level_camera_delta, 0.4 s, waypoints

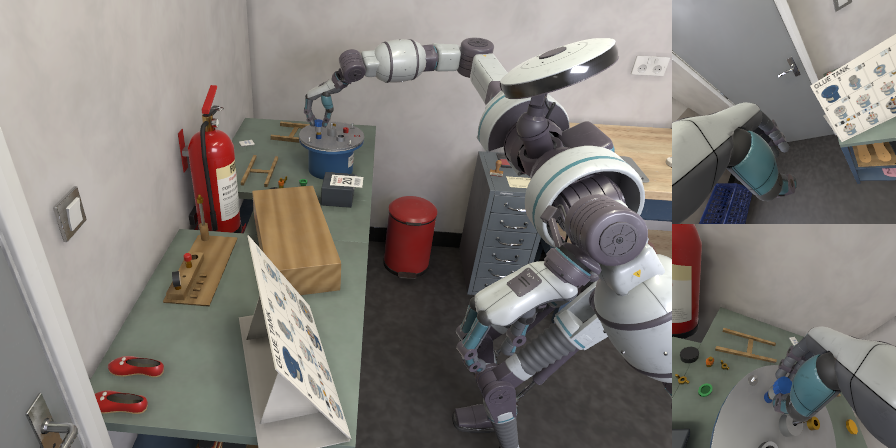R -42 787 1845, 0 100 0, -89 0 46, 23, tips 21 35 153, 33 78 155, 9 78 154. L 262 623 580, 0 100 0, 95 0 33, 40, tips 21 -27 153, 30 -88 155, 6 -88 154. Base. Camera 1006, 2 56 83, 100 -3 0

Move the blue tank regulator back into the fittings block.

R500493500500500500485t501509498i499495499m500496499 L500500500500500500501t500500500i500500500 B500500500
